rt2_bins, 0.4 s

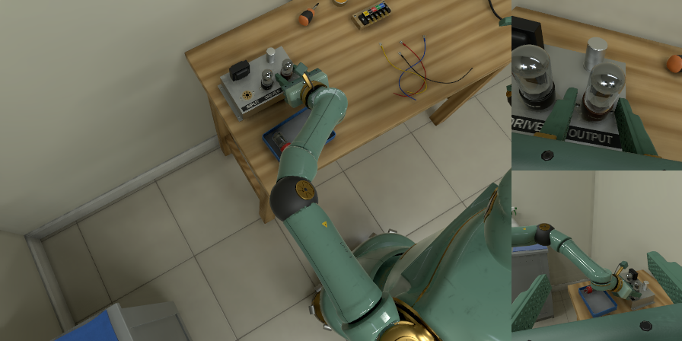R 352 -269 383, 57 82 -7, 80 -53 29, 110. L 718 -79 58, 84 -17 -52, -20 -98 0, 44. Camera 352 358 1011, 22 -19 -96, -66 -75 0

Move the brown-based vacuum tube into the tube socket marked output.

0 128 128 128 128 128 128 0 121 130 134 128 128 128 153
